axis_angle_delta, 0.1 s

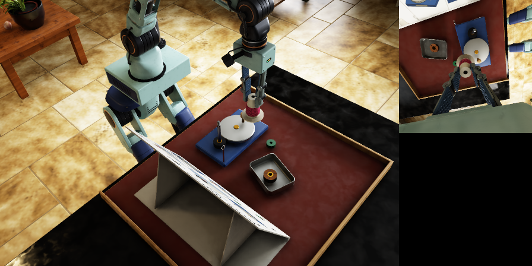R 550 10 1125, 1 1 -100, -100 -1 -1, 31. Base. Camera 1051 -626 1853, -52 44 -73, 70 71 -8

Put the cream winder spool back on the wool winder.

position: -2.3 -4.1 1.8; rotation: -0.40 0.91 -0.13 0.4; gripper: 0.0
base: 0.0 0.0 0.0
